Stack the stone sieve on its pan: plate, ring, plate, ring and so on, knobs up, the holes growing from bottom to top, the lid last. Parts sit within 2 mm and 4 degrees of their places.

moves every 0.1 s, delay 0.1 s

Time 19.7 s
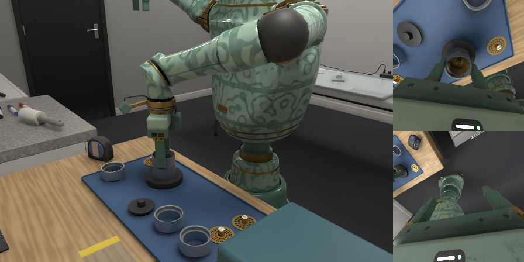C522 R454506537500600500458500591110e455476606 L478593433500600500508500600058e535514394

hold
hold
L500501501500500500512
hold
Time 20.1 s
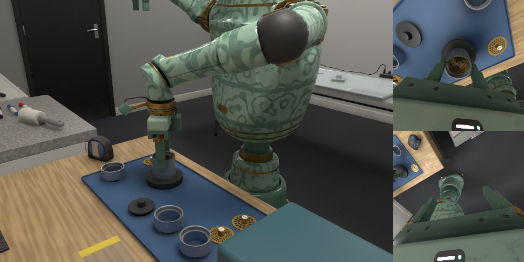C522 R454506537500600500458500591110e455476606 L478593433500600500508500600058e535514394

hold
hold
L501492500
L501479500
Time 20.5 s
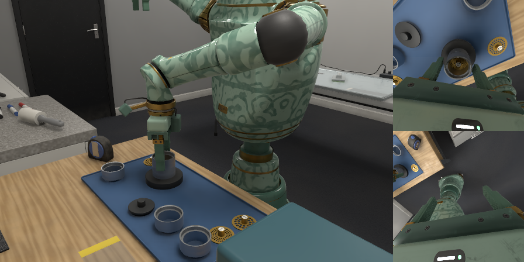C522 R454506537500600500458500591110e455476606 L478594433500600500508500600070e535515394

L505474492500498500500
L514480478500495500500
L522490465500492500500
L527498458500492499500
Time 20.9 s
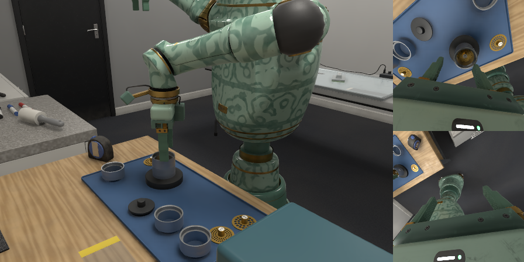C522 R453506537500600500458500591110e455476606 L482585427499600500504500600070e540510392

L529503455500491499500
L530507454500491500500
L530509454500491500500
L529510454499491500500
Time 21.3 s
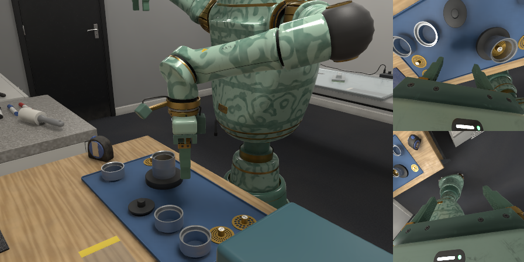C522 R453506537500600500458500591110e455476606 L493587408500600501491499600070e558512388

L529511455499491499500
L529513455500491499500
L527512458500491500500
L524511463499491500500
